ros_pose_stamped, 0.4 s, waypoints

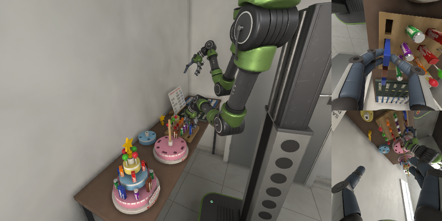R 409 -439 1262, 31 53 -79, -87 50 0, 100, tips 0 -59 146, 12 58 147, -12 58 147. L 356 -215 915, -3 -17 -98, 99 -14 0, 10, tips 0 14 145, 12 -13 147, -12 -13 147. Base. Camera 172 773 1514, 32 -85 -42, -94 -34 -5
right_pose: {position: {x: 0.4092, y: -0.4393, z: 1.2620}, orientation: {x: -0.473, y: 0.819, z: 0.164, w: 0.282}}
right_gripper: {position: 0.0997}
right_thumb: {thumb_x: 0.0000, thumb_y: -0.0589, thumb_z: 0.1457}
right_index: {index_x: 0.0115, index_y: 0.0579, index_z: 0.1467}
right_middle: {middle_x: -0.0115, middle_y: 0.0579, middle_z: 0.1467}
left_pose: {position: {x: 0.3557, y: -0.2155, z: 0.9147}, orientation: {x: 0.754, y: 0.651, z: -0.067, w: 0.055}}
left_gripper: {position: 0.0098}
left_thumb: {thumb_x: 0.0000, thumb_y: 0.0137, thumb_z: 0.1451}
left_index: {index_x: 0.0115, index_y: -0.0132, index_z: 0.1467}
left_middle: {middle_x: -0.0115, middle_y: -0.0132, middle_z: 0.1467}
base: {forward: 0.0000, left: 0.0000, turn_left: 0.000}

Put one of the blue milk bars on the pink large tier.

right_pose: {position: {x: 0.4094, y: -0.4393, z: 1.2620}, orientation: {x: -0.473, y: 0.819, z: 0.164, w: 0.282}}
right_gripper: {position: 0.1001}
right_thumb: {thumb_x: 0.0000, thumb_y: -0.0595, thumb_z: 0.1457}
right_index: {index_x: 0.0115, index_y: 0.0575, index_z: 0.1470}
right_middle: {middle_x: -0.0115, middle_y: 0.0576, middle_z: 0.1470}
left_pose: {position: {x: 0.3565, y: -0.2145, z: 0.9520}, orientation: {x: 0.754, y: 0.652, z: -0.067, w: 0.055}}
left_gripper: {position: 0.0000}
left_thumb: {thumb_x: 0.0000, thumb_y: 0.0050, thumb_z: 0.1419}
left_index: {index_x: 0.0115, index_y: -0.0053, index_z: 0.1437}
left_middle: {middle_x: -0.0115, middle_y: -0.0053, middle_z: 0.1437}
base: {forward: 0.0001, left: 0.0000, turn_left: 0.000}
